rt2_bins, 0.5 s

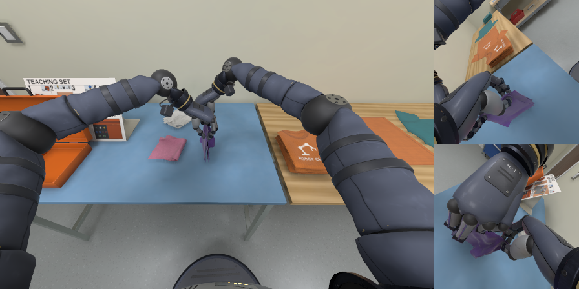R 636 21 160, 0 0 -100, 3 100 0, 0, tips 16 41 122, 24 56 124, 7 56 124, -10 43 56, -22 41 51. L 536 20 160, 1 -1 -100, -1 100 -1, 1, tips 16 -43 121, 23 -60 124, 6 -58 124, -10 -43 56, -22 -42 51. Base. Head -3 46. Camera 131 -4 529, 70 -4 -72, -5 -100 0

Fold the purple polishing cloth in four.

0 128 130 128 128 128 128 255 128 128 128 128 128 128 128 128 128 128 128 128 128 128 128 128 131 128 128 128 128 255 128 128 128 128 128 128 128 128 128 128 128 128 128 128 128 128 128 128 128 128
